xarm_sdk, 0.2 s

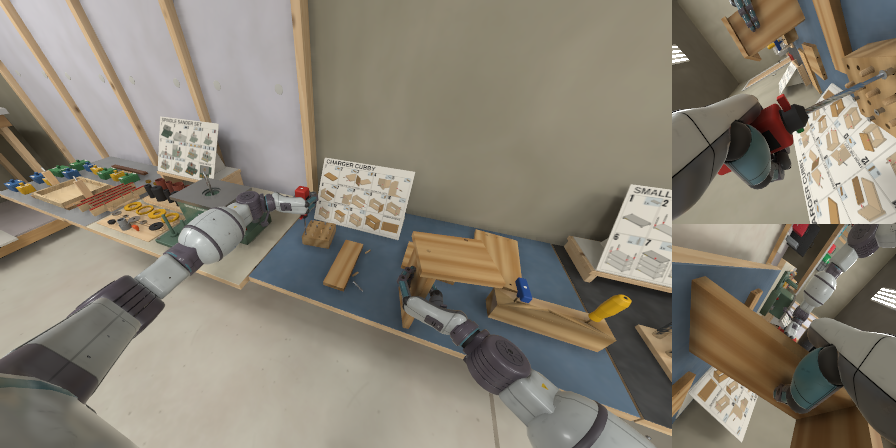R 669 -31 933, 97 26 2, -26 97 0, 11, tips 21 39 153, 26 71 154, 4 71 154. L 896 397 977, 96 -27 -5, 26 96 -8, 0, tips 14 -54 142, 28 -39 132, 7 -43 97. Base. Head 22 38. Camera 200 31 1446, 73 29 -62, 37 -93 0
right.set_servo_cartesian([668.9, -30.9, 932.7, -2.7, 89.0, 12.3])
right.set_gripper_position(79)
right.move_thumb(21.1, 39.4, 152.9)
right.move_index(25.8, 71.2, 154.3)
right.move_middle(4.5, 70.6, 153.8)
left.set_servo_cartesian([896.4, 397.3, 976.7, -120.0, 84.6, -135.4])
left.set_gripper_position(0)
left.move_thumb(13.5, -54.2, 142.0)
left.move_index(27.5, -39.3, 131.8)
left.move_middle(7.5, -42.7, 97.3)
base.move(0.0, 0.0, 0.0)
head.move(21.6, 38.1)

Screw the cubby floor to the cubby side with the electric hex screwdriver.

right.set_servo_cartesian([669.2, -30.9, 932.8, -3.9, 88.9, 11.1])
right.set_gripper_position(0)
right.move_thumb(24.3, 78.4, 135.9)
right.move_index(29.2, 44.1, 142.2)
right.move_middle(6.3, 58.8, 148.0)
left.set_servo_cartesian([896.2, 397.7, 982.3, -115.1, 84.7, -130.5])
left.move_thumb(17.9, -76.1, 132.1)
left.move_index(26.8, -34.6, 127.8)
left.move_middle(8.5, -38.5, 92.6)
base.move(-0.1, 0.0, 0.0)
